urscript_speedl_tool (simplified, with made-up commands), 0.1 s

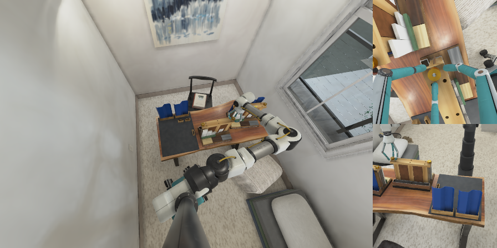R 431 1005 562, 0 100 0, -62 0 -78, 43, tips 0 -29 200, 24 14 199, -24 14 199. Base. Camera 2014, -1 89 45, 100 1 0

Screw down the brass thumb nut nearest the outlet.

speedl(in_tool([-0.003, 0.002, 0.000, 0.00, 0.00, -2.12]), a=5)
rq_move(204)
set_thumb([0.000, 0.050, 0.000])
set_index([-0.049, -0.022, 0.001])
set_middle([0.044, -0.027, -0.001])
set_base([0.000, 0.000, 0.00])
